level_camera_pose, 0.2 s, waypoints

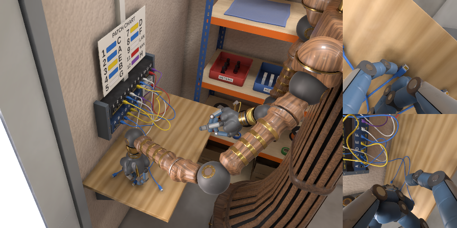R 214 1011 1059, -77 58 27, 27 68 -69, 0, tips 0 18 151, 27 0 179, 0 -24 110, -27 0 179. L -106 1229 909, 0 100 -2, -52 -2 -85, 0, tips 0 -33 116, 20 0 179, 0 8 149, -20 0 179. Base. Camera 1254, 3 66 75, 100 -5 0
R553753515423558527527568431000t500500500i500500500m500500500r500500500 L473807477500600498448498415000t500500500i500500500m500500500r500500500 B500500500

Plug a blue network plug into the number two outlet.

Rt500504497m500498503r499500500 L473809477499600498448498415000t500499503m500509491r500499500
